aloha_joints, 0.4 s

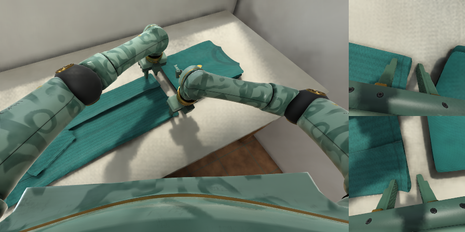R joints 63 26 -77 109 81 -97 80, 433 -27 818, 16 23 -96, 48 -87 -13, 40. L joints 77 -2 -73 40 77 -102 -78, 639 84 817, 18 22 -96, 48 -87 -11, 40. Torso joints 294. Base. Camera 148 -3 1310, 46 -2 -89, -5 -100 0
[1.336, -0.034, -1.273, 0.703, 1.347, -1.774, -1.365, 0.36, 1.091, 0.446, -1.350, 1.904, 1.415, -1.701, 1.389, 0.37, 0.294, 0.000, 0.000, 0.000]

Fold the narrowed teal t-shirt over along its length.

[1.338, -0.043, -1.278, 0.690, 1.349, -1.802, -1.360, 0.27, 1.076, 0.452, -1.335, 1.903, 1.414, -1.665, 1.364, 0.28, 0.294, 0.000, 0.000, 0.000]
